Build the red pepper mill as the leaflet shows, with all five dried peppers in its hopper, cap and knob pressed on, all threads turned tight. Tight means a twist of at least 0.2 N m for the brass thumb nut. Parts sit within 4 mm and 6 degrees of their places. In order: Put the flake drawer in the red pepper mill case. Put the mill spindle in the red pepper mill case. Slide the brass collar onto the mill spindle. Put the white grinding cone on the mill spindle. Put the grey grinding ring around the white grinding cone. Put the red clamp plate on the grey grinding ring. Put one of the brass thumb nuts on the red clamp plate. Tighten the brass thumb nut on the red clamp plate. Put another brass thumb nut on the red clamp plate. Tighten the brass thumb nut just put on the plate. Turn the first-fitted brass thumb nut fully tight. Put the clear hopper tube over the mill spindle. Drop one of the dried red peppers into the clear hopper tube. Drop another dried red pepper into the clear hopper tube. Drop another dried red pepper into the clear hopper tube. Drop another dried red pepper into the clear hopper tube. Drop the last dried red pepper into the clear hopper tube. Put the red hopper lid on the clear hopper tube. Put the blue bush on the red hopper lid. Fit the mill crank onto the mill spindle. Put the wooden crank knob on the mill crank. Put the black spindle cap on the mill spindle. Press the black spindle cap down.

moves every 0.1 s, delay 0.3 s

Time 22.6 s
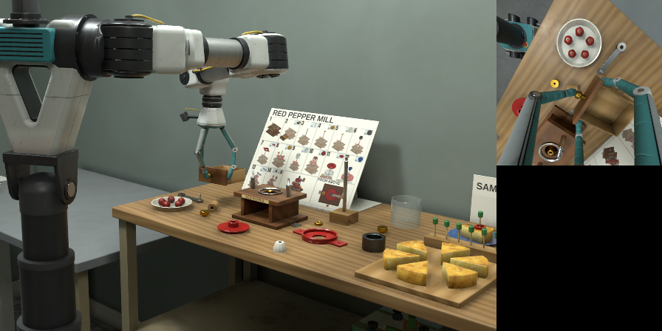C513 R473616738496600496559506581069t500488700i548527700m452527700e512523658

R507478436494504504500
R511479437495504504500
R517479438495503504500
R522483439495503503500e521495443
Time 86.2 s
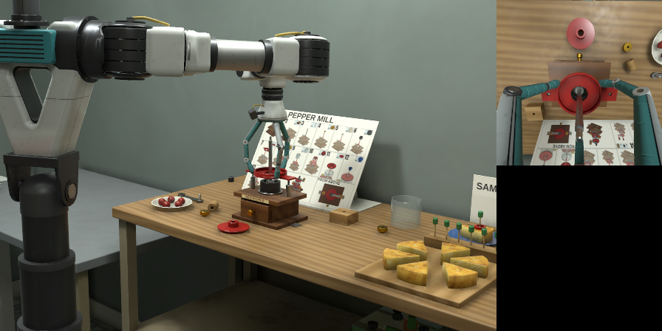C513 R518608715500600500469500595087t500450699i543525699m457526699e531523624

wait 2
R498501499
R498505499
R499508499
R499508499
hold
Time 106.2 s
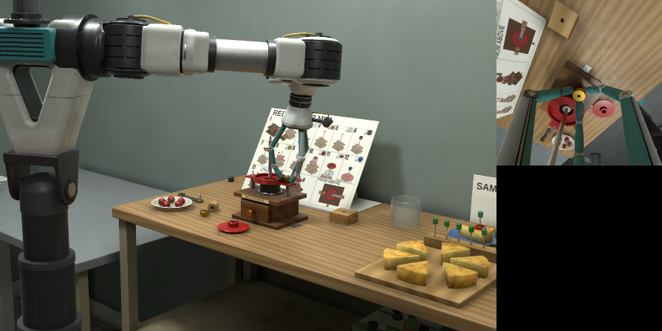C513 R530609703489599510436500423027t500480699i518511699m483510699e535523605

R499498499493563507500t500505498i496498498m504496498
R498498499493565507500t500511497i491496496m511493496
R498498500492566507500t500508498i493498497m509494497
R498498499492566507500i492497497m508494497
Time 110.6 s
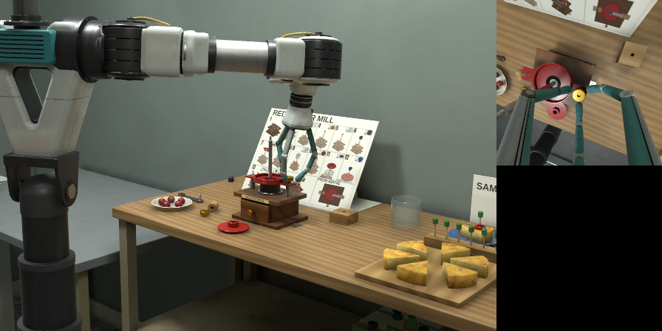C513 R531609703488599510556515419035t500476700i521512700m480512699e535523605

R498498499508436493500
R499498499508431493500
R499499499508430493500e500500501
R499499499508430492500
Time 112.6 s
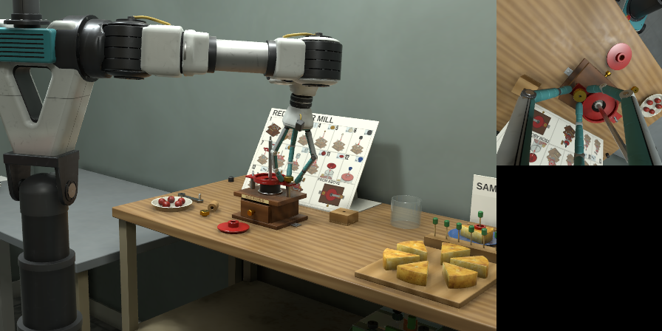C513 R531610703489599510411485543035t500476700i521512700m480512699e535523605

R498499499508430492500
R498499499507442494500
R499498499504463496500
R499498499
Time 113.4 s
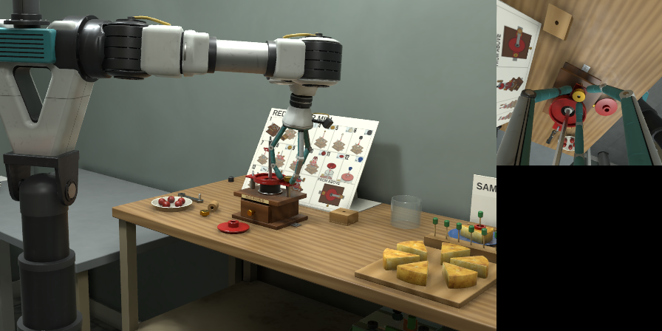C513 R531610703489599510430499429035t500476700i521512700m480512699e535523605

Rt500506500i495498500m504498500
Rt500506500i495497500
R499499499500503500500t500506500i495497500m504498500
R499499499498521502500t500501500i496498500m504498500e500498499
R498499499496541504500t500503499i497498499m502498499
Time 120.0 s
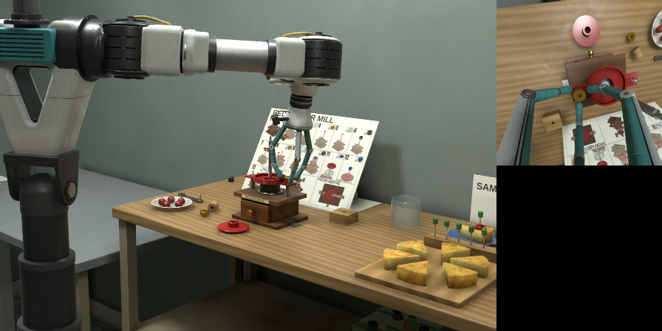C513 R530610703488599510478487597034t500476700i520512699m480512699e535523605

R498498500508430493500
R498499499508430493500
R499499499508430493500e500500500
R499498499509429492500
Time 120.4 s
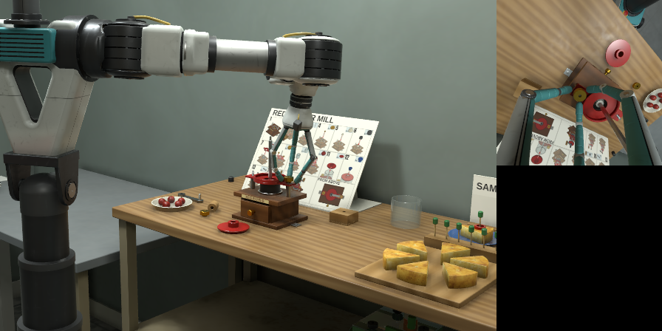C513 R531610703489599510414485549034t500476700i520512699m480512699e535523605

R498498499509429492500
R498498499507441493500
R498499499504463496500
hold
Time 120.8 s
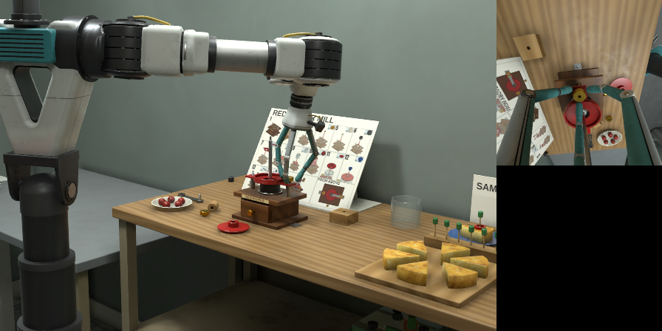C513 R531610703488599511405492471034t500476700i520512699m480512699e535523605

hold
hold
hold
R499498499t500503500i498499500m502499500
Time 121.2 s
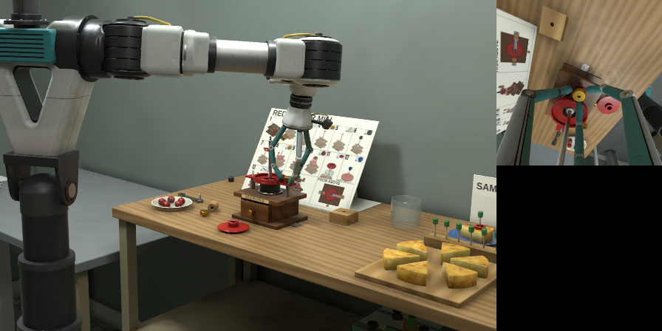C513 R530610703488599510425498434034t500476700i520512699m480512699e535523605

R499497499t500505500i496498500m504498500
Rt500505500
R498499499500503500500t500505500i497498500m504498500
R498499499498521502500t500504500i497498500m500499500e500498501
R498499499495541504500t500501500i497498501
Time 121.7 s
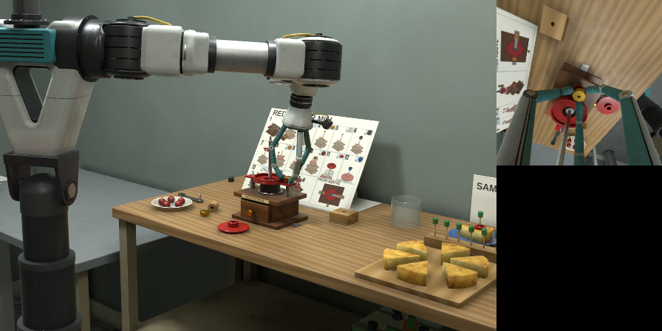C513 R531610703488599510425498434028t500480700i518510699m482510699e535523605

R498499499493556506500t500503499i498499499m504498499
R498499499493563506500t500508497i493497497m509495497
R498499499493565507500i492497497m509494497
R498499499493566507500i491497497e501497500
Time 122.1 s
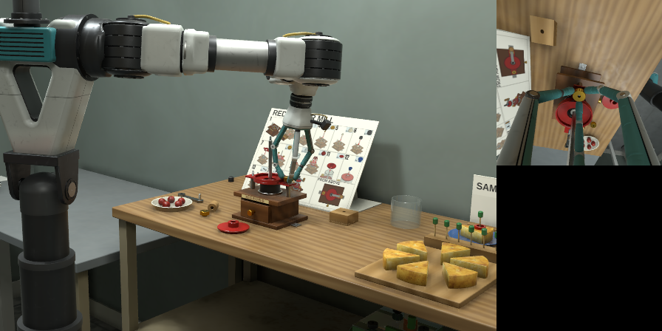C513 R531610703488599510410494457025t500482700i516509700m482510700e535523605

R498498499492566507500
R498498499492566507500
R498498500492566507500i491496497m507493497
R498498500492566507500
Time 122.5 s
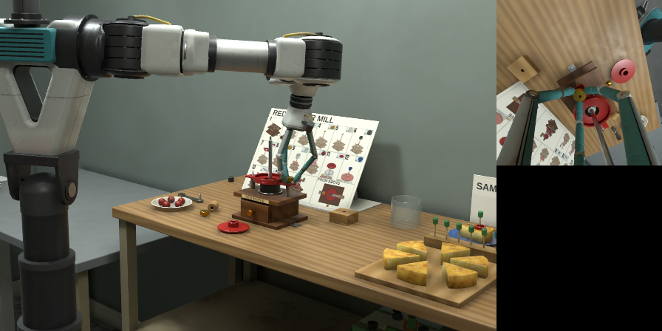C513 R531610703489599511405486529022t500484699i516509699m484510699e535523604

R498498499493566507500i490496497
R499498499493566507500t500507498
R499499499493566507500e500499500
R499499499492566507500t500508498i489496496
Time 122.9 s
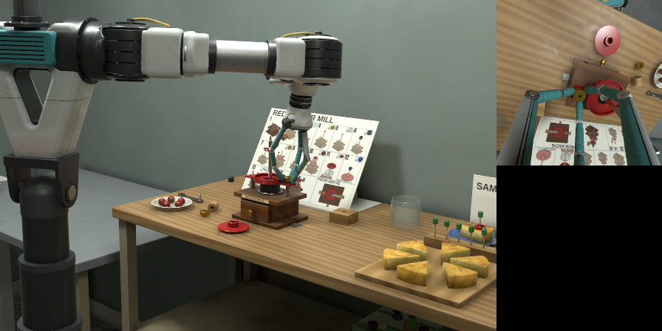C513 R530610703489599510453486587022t500483699i516509699m485509699e535523605

R499499500492566507500m507493498
R499498500492567507500i488495496
R499498499493567507500
R499498499493566507500t500509497e500500498
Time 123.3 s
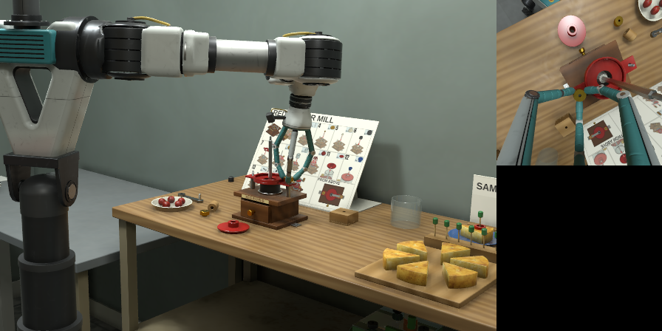C513 R530610703489599510526493596022t500483699i516509699m485509698e535523605

R499498499493566507500
R499498499493566507500t500510497m508494498
R499498499493566507500i488496496e500499500
R499498499493566507500
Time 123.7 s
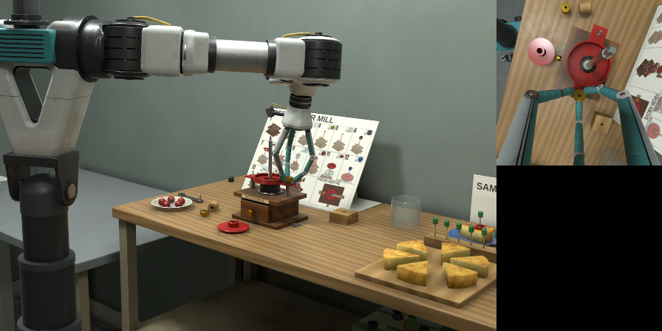C513 R530610703489599510586504552022t500483699i516508699m485508698e535523605

R499498499493566507500
R499499499493566507500
R499498499493566507500e501498500
R499498499493563507500
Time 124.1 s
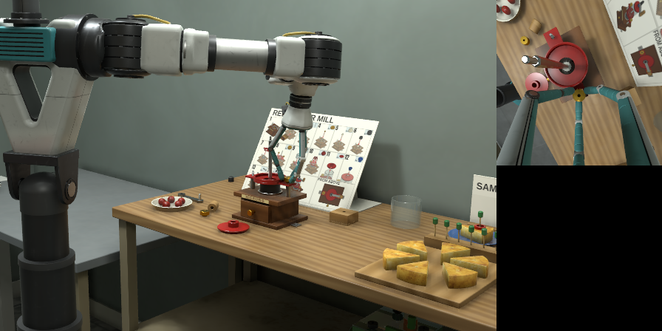C513 R530610704489599510597513478022t500483699i515508699m485508699e535523605

R499498499495546505500
Ri490495496m510494497
hold
hold
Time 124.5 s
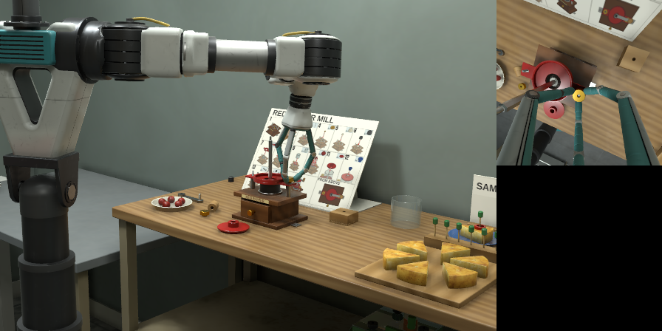C513 R531610704489599510556515419022t500483699i514508698m484508699e535522605

hold
Ri491494497m511495497
Rt500505499i496497499m506497499
R498497498t500499500i499500500m500499500
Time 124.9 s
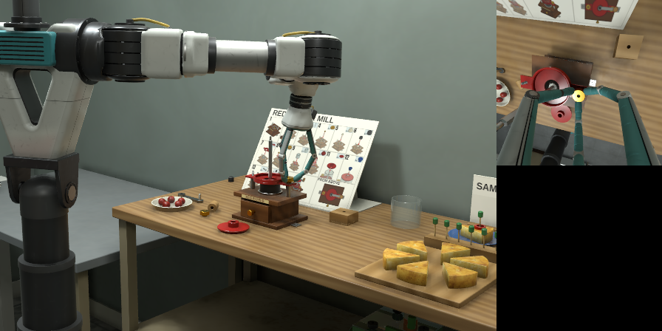C513 R531610704489599510544514411022t500482700i514508698m484508699e535522605

Ri501501500m499500500
R498498499t500499500i501501500m498501500
R498499499501489499500t500499500i501501500m498502500
R498499499504468497500t500498500i502502500m497502500
R498499499506449495500t500496500i503502500
R499499499507439494500
R499499499507435493500m499501500e500498501
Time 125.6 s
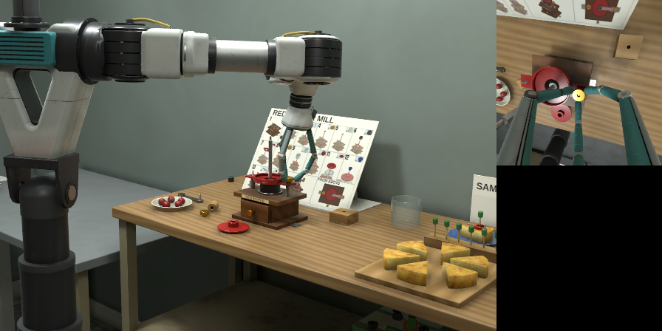C513 R531610703489599510546515412026t500480700i516509698m482508700e535522605

R499499500508433493500i501501501m500502500
R498498500508433493500i501501501
R498499499508433493500
R498499499508433492500i501500500
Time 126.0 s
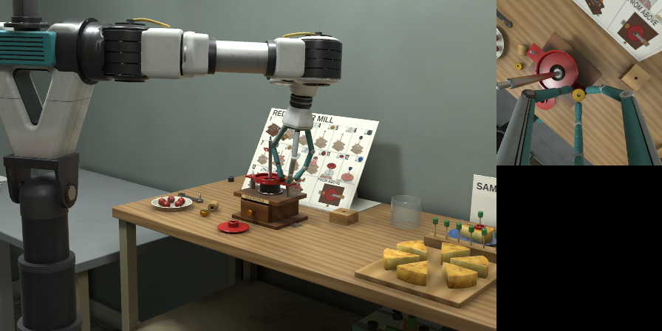C513 R531610703488599510589515457033t500476700i519511698m479510700e535523605

R498499499508432492500
R498498499508432493500e500499501
R499498499508432493500
R499498499508433493500
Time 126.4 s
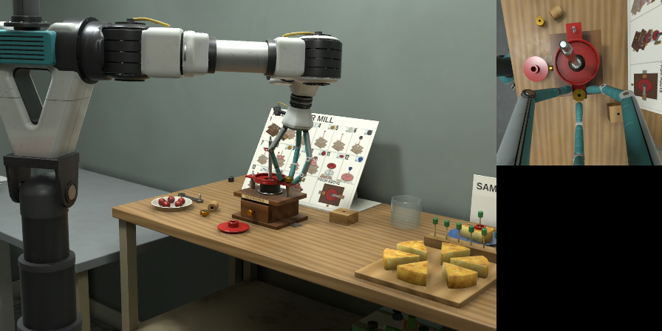C513 R530610703488599510594508533034t500476700i520512699m479512700e535523605

R499499499508433493500
R499499499508433492500
R499499499508433492500
R498498500508433492500e500499501
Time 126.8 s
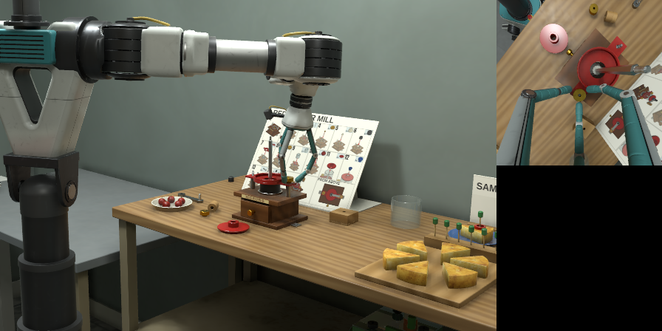C513 R530610703488599511544496590035t500476700i520512699m480512700e535522604

R498498499507432493500
R498498499507432493500
R499498499508433493500
R499499499508433493500
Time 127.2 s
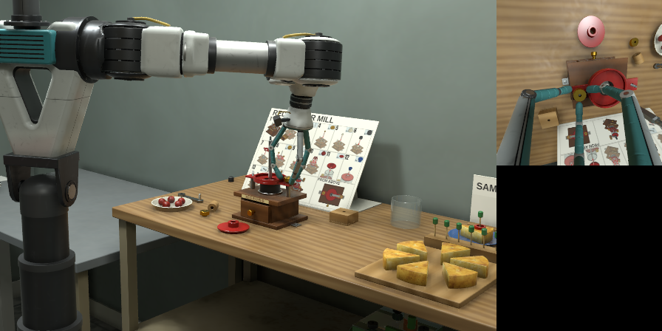C513 R531610703489599511469486594035t500476700i520512699m480512700e535523604

R499499499508433492500e500500499
R498499499508432492500
R498498500508432493500
R498499499508433493500
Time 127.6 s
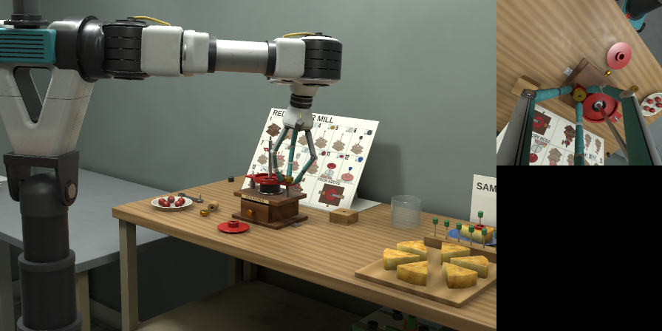C513 R531610703488599510412485544035t500476700i520512699m480512700e535523604

R498498499508433493500e500500501
R499498499507444494500
R498498499504464496500
hold
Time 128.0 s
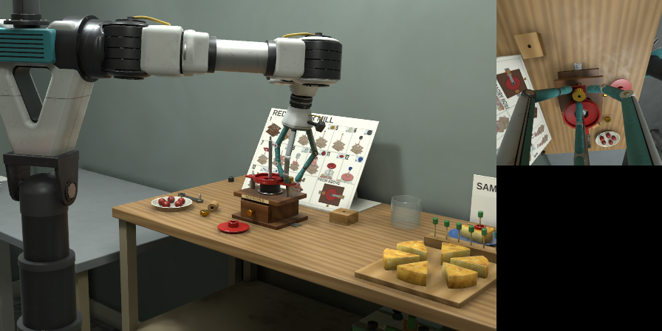C513 R530610703488599510405492468034t500476700i520512699m480512699e535523605

hold
hold
hold
R499498499t500504499i498499500m503499500
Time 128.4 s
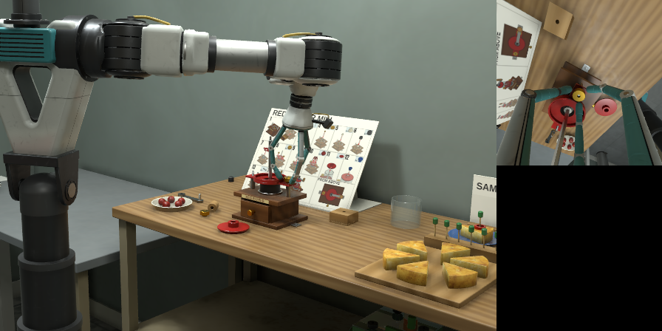C513 R530610703488599510432499427035t500476700i520512699m479512700e535523605

R499497499t500506499i496498500m505498500
R499498499t500506500
R499499500500504500500t500504500i496498500m504497500
R498499499498521502500t500499500i496498500m504497500
